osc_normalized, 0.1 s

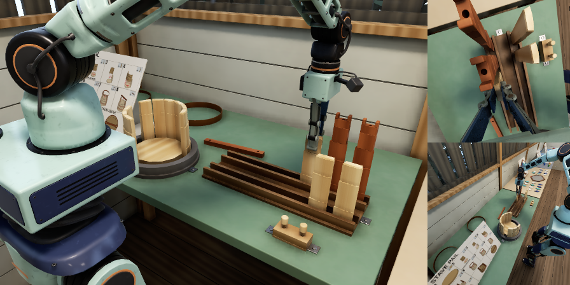R 509 -300 150, 0 0 -100, -100 -1 0, 14. Base. Camera -274 -572 545, 71 54 -45, 60 -80 -1

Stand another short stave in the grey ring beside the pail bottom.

[0.000, 0.000, 0.078, 0.000, 0.000, 0.000, 1.00, 0.000, 0.000, 0.000]
